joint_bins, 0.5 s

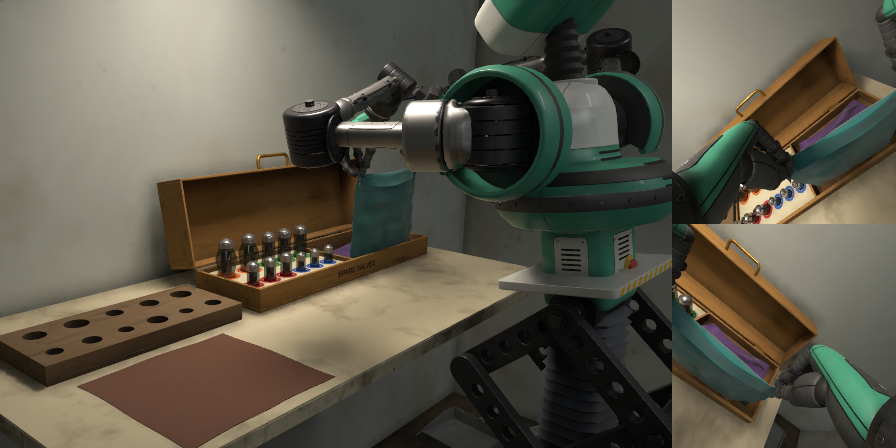R joints -21 124 30 114 91 -45 43, 530 -247 1016, 0 1 -100, 99 14 0, 0, tips 13 41 126, 19 53 126, 3 51 126, -13 47 121, -28 49 109. L joints 94 20 -73 103 51 -97 74, 516 -30 1018, 1 0 -100, -100 0 -1, 0, tips 13 -39 124, 20 -45 124, 4 -50 125, -13 -46 122, -28 -49 110. Torso joints 224. Base. Camera -425 1064 1209, 66 -72 -21, -73 -68 2

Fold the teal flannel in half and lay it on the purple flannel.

116 135 129 120 124 137 133 0 128 128 128 128 128 128 128 128 128 128 128 128 128 128 128 123 128 124 121 122 136 125 0 128 128 128 128 128 128 128 128 128 128 128 128 128 128 128 128 128 128 128
